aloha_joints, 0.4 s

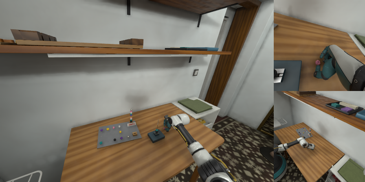R joints 24 47 72 47 -59 19, 535 -570 13, 12 23 -96, 88 -48 0, 17, tips 17 24 106, 17 68 107, 6 44 74, -10 40 65, -21 39 59. Torso joints 313. Base. Camera 105 -50 628, 80 -44 -40, -47 -88 3
[0.427, 0.822, 1.252, 0.815, -1.022, 0.339, 0.18, 0.017, 0.024, 0.106, 0.017, 0.068, 0.107, 0.006, 0.044, 0.074, -0.010, 0.040, 0.065, -0.021, 0.039, 0.059, 0.313, 0.000, 0.000, 0.000]

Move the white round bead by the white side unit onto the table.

[0.362, 0.893, 1.382, 0.719, -1.051, 0.721, 0.14, 0.017, 0.025, 0.106, 0.018, 0.068, 0.107, 0.006, 0.043, 0.074, -0.010, 0.040, 0.066, -0.021, 0.039, 0.059, 0.313, 0.000, 0.000, 0.000]
